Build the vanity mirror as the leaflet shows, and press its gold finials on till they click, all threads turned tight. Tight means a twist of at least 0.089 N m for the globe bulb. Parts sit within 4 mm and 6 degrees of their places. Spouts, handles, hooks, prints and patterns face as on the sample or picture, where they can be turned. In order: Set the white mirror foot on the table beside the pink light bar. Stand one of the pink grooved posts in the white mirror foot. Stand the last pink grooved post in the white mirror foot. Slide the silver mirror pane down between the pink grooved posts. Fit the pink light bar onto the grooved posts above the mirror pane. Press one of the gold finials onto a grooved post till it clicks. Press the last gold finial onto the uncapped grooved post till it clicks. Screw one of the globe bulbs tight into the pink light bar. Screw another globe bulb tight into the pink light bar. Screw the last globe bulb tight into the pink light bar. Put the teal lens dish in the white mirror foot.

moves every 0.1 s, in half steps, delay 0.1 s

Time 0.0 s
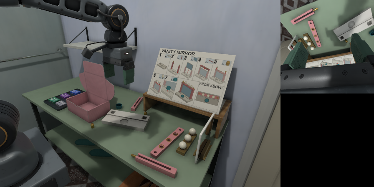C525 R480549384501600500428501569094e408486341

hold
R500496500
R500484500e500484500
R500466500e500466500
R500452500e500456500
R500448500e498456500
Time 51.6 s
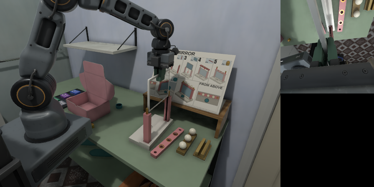C525 R520560409501600500582499443007e442483384

R500508500
R500510500
R497508501
hold
R500498500
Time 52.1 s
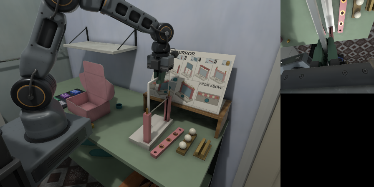C525 R519562409501600500582499443007e443483384

hold
hold
R500512500
R500528500
R500548500
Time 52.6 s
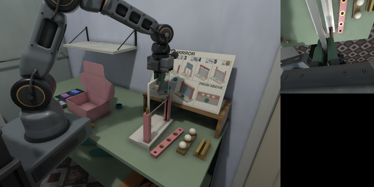C525 R520564409501600500582499443007e443483384

R498562499
R498570499
R500570500
R500570500
R497568501
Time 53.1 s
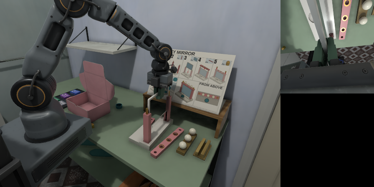C525 R520584409501600500582499443007e451488387

R497556501
R500542500
R500526500
R500516500
R500512500
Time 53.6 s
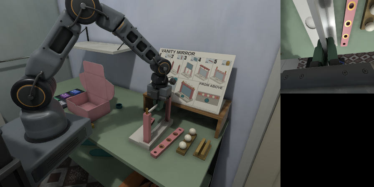C525 R520595409501600500582499443007e456492389

R498512499
hold
hold
hold
R500498500
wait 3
R500500500500500500512
hold
hold
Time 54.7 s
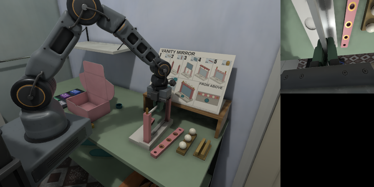C525 R520596409501600500582499443007e456492389

hold
hold
hold
R500496500
R500484500
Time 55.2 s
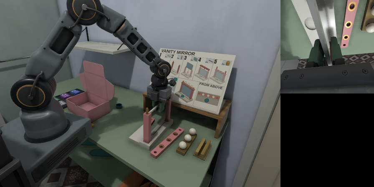C525 R520596409501600500582499443019e456492389

R500470500
R500458500
R501456498500500500530
R503464495
R508474491
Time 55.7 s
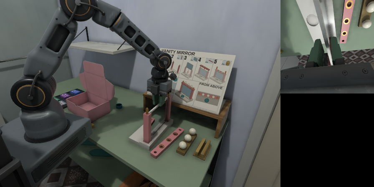C525 R520586408501600500582499443019e452489387

R515484488499502502500
R520492485
R523498480
R526504476500502500500
R526512476
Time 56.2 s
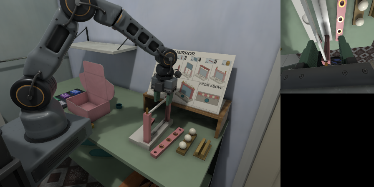C525 R525584404500600500581500442049e455490385

R523520480499504502500
R522526481
R520536482498504499500
R517546482499506497500
R512562482500506500500
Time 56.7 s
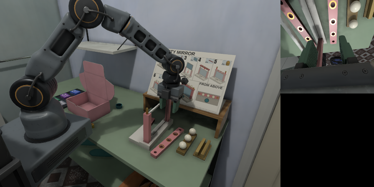C525 R530591399500600499580499440049e460494385

R510584482500508500500
R508598484501510498500
R503596488501510498500
R501578491501508498500
R499556494501506498500
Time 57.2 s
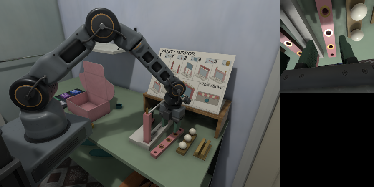C525 R532614395500600500575500434049e470505384

R499534497
R500514500500502500500
R500502500
hold
hold
R498514496
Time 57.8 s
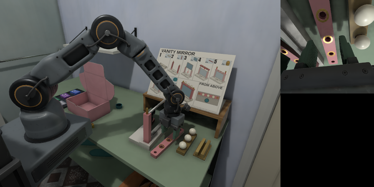C525 R532620394500600500573500432049e473509384

R494528494
R493536493
R494536494
R498534496
R498528499
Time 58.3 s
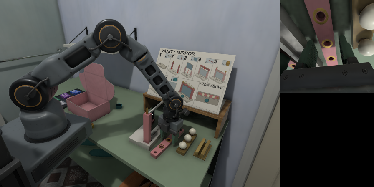C525 R531627393500600500573500432049e476512384

R500514500
hold
R500500500
hold
R500500500500500500460
R500500500500500500460
R500500500500500500460
hold
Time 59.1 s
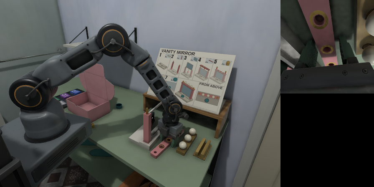C525 R531630393500600500573500432049e477515384

hold
R500498500500500500460
hold
hold
R500498500
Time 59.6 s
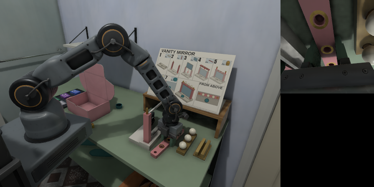C525 R531630393500600500573500432032e477515384

R500484500
R500466500
R502440501500498500500
R502416504500496500500
R499394509499494502500
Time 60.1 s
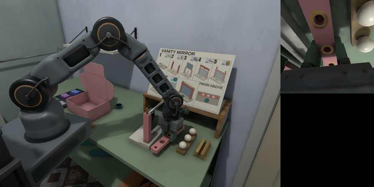C525 R531618393501600500574500433032e472507384

R497380515499490502500
R493374524499488502500
R484376530499488502500
R475384536499490502500
R468396541500490500500
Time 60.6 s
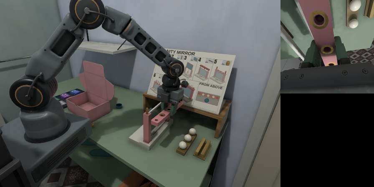C525 R528587400500600499580499440032e457492384

R465420541
R465446537500496500500
R473478530
R478504521503498499500
R489520512
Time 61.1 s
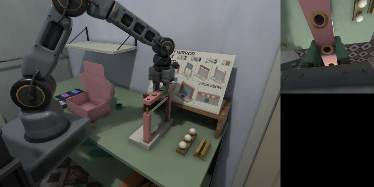C525 R520575408501600500582499443032e448486386

R495526504
R500518500
hold
hold
hold
R500502500
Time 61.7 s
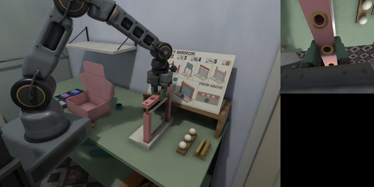C525 R520579409501600500582500443032e449487386

R500506500
R500510500
R500512500
R499512502
R499512502
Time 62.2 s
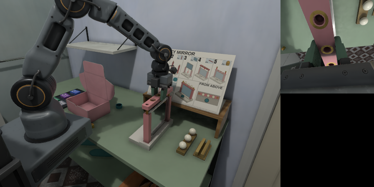C525 R520581409501600500582500443032e450487387

R500512500
R500512500
R500510500
R500510500
R500510500
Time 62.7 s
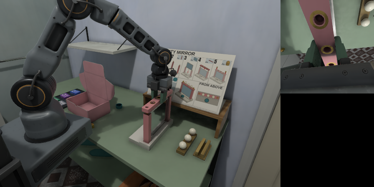C525 R520584409501600500582500443032e451488387

R500512500
R500512500
R500510500
R500510500
R500510500
